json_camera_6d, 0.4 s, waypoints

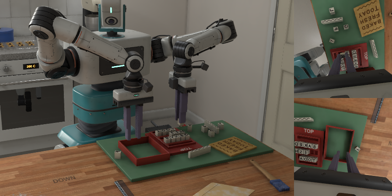R -48 128 1531, -1 95 32, -89 13 -43, 27. L 124 75 1657, -2 95 32, 39 30 -87, 20. Base. Camera 677, 2 -95 -31
{"right": {"position": [-0.048, 0.128, 1.531], "rotation": [0.447, 0.290, -0.846, -0.894, 0.129, -0.428], "gripper": 0.027}, "left": {"position": [0.124, 0.075, 1.657], "rotation": [0.919, -0.110, 0.379, 0.395, 0.303, -0.867], "gripper": 0.020}, "base": [0.000, 0.000, 0.000]}

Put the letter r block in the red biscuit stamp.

{"right": {"position": [-0.095, 0.144, 1.488], "rotation": [-0.033, 0.309, -0.950, -0.999, -0.030, 0.025], "gripper": 0.027}, "left": {"position": [0.075, 0.092, 1.614], "rotation": [0.902, -0.116, 0.415, 0.431, 0.294, -0.853], "gripper": 0.018}, "base": [0.000, 0.000, 0.000]}
